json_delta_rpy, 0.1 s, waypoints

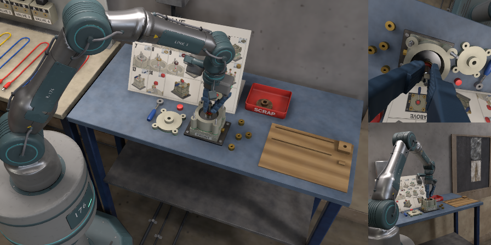R 477 370 111, -9 0 -100, -100 3 9, 10. Base. Camera 730 -508 1055, -24 62 -75, 94 35 -1

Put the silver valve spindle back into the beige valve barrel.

{"arm": {"position": {"x": 2.1, "y": 0.4, "z": 0.0}, "rotation": {"roll": 0.0, "pitch": -0.1, "yaw": 0.0}, "grip": 0.00}, "base": {"forward": 0.0, "left": -0.5, "turn_left": 0.0}}
